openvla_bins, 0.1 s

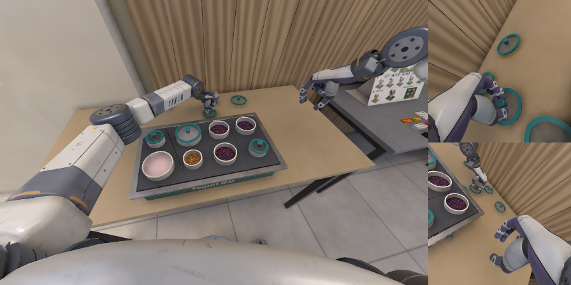R 332 -137 491, -1 62 78, -52 -67 53, 33, tips 15 23 124, 23 71 125, 6 71 125, -10 40 66, -21 39 59. L -26 -179 794, 0 63 78, -48 68 -55, 14, tips 15 -32 124, 23 -61 126, 7 -61 125, -10 -40 67, -21 -39 60. Base. Camera 535, 0 -62 -78

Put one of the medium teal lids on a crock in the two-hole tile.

128 128 128 128 128 128 87 128 128 128 128 128 128 128 128 128 128 128 128 128 128 128 128 128 128 128 128 128 0 128 123 127 128 130 127 128 131 127 128 128 127 128 127 127 128 128 128
